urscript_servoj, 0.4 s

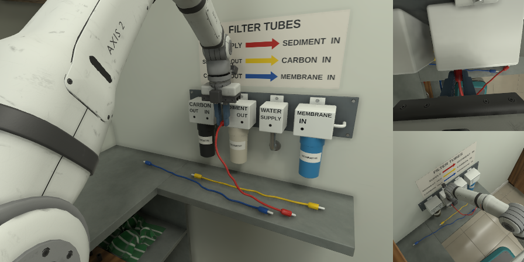R joints -17 42 80 -1 53 11, 686 183 236, 10 1 -100, 11 -99 0, 15. Torso joints 574. Camera 59 -200 483, 74 58 -35, 60 -80 -6
servoj([-0.2909, 0.7280, 1.3886, -0.0229, 0.9270, 0.1905])
rq_move(221)
set_torso([0.574])

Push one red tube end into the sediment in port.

servoj([-0.2864, 0.7699, 1.3140, -0.0248, 0.9425, 0.1870])
rq_move(234)
